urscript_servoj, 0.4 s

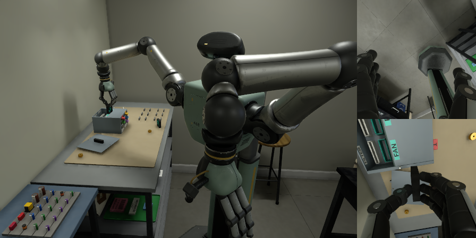R joints 9 130 -53 78 -64 49 -66, 198 -761 227, -4 7 -100, -65 76 8, 9, tips 0 -15 145, 23 13 146, 0 12 147, -23 12 146. L joints -24 142 34 100 -79 45 -139, 495 341 330, 0 0 -100, 0 -100 0, 126, tips 0 76 145, 23 -74 147, 0 -74 147, -23 -74 147. Torso joints 693. Base. Camera 818 574 718, -62 -68 -39, -74 67 2
servoj([0.1627, 2.2667, -0.9242, 1.3532, -1.1090, 0.8605, -1.1490]) # right
rq_move(236) # right
set_thumb([0.000, -0.015, 0.145]) # right
set_index([0.023, 0.013, 0.146]) # right
set_middle([0.000, 0.012, 0.147]) # right
set_ring([-0.023, 0.012, 0.146]) # right
servoj([-0.4201, 2.4747, 0.6012, 1.7430, -1.3715, 0.7814, -2.4193]) # left
rq_move(0) # left
set_thumb([0.000, 0.076, 0.145]) # left
set_index([0.023, -0.074, 0.147]) # left
set_middle([0.000, -0.074, 0.147]) # left
set_ring([-0.023, -0.074, 0.147]) # left
set_torso([0.693])
set_base([0.000, 0.000, 0.0000])

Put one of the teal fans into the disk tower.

servoj([0.0102, 2.1525, -0.9987, 1.0907, -1.0072, 0.9704, -1.3154]) # right
rq_move(255) # right
set_thumb([0.000, -0.006, 0.141]) # right
set_index([0.023, 0.009, 0.145]) # right
set_middle([0.000, 0.004, 0.144]) # right
set_ring([-0.023, 0.007, 0.145]) # right
servoj([-0.4186, 2.4728, 0.5997, 1.7440, -1.3723, 0.7807, -2.4209]) # left
set_base([0.000, 0.000, 0.0001])
